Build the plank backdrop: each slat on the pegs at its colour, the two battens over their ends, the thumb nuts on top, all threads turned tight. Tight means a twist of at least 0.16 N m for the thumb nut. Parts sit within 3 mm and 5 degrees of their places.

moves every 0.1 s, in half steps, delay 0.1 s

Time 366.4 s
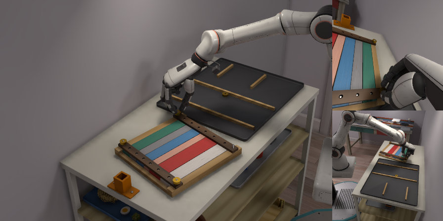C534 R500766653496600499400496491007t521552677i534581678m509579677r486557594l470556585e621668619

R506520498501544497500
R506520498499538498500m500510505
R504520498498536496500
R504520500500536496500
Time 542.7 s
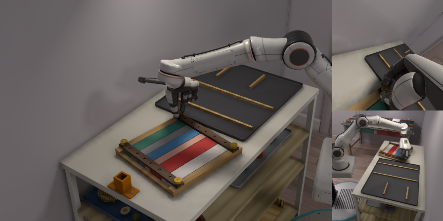C534 R500769652501600503525497597013t521550676i534582677m508585677r485560580l469559572e596683606

R503496503500514500500
R503496503500522500500
R503496503500530500500
R503496503500534500500
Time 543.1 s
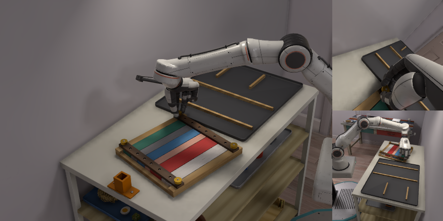C534 R500769652502600503537497593013t521550676i535582677m508585677r485560580l469559572e594686606

R503496503500534500500
R503496501500528500500
R503496501500522500500
R503496501500514500500
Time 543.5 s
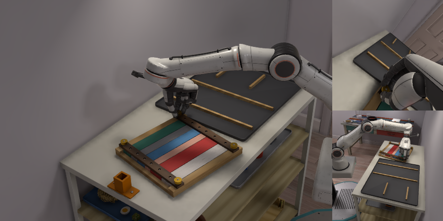C534 R499769652502600503557496582013t521550676i535582677m508586678r485560580l469559572e587694608

hold
Rt507536485m500480491r500501499
hold
hold
R503496501500510500500
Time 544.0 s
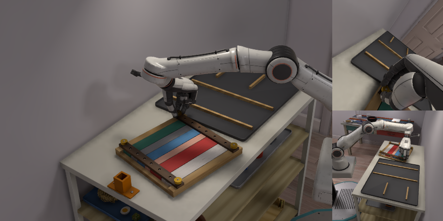C534 R500769652503600503560496580013t521550676i535582677m509586678r486561579l469559572e585697608

R503496501500524500500
R503496501500532500500
R503496501499532503500
R503498501499522503500t509536485m498478489
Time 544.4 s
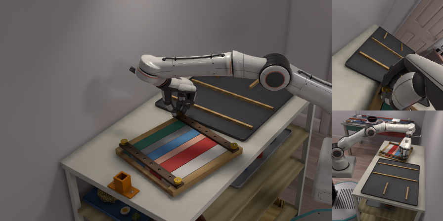C534 R500769652504600503573495569013t519550676i535581677m510588678r486561579l469559572e581704610

R504500498498510501500
Rt501529488i498494498m498475487
Rt500527488i498491497m498480491
hold
